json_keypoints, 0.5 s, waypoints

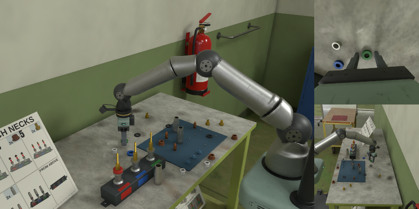R 653 226 833, 0 0 -100, 68 -74 0, 46. Base. Camera -137 1035 1525, 55 -72 -42, -79 -61 2
{"arm": {"points": [652.7, 225.9, 953.5, 630.2, 250.3, 833.5, 675.0, 201.4, 833.5]}, "base": [0.0, 0.0, 0.000]}

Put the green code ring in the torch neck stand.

{"arm": {"points": [653.2, 225.6, 953.6, 639.6, 240.2, 833.6, 666.5, 210.9, 833.6]}, "base": [0.0, -0.2, 0.000]}
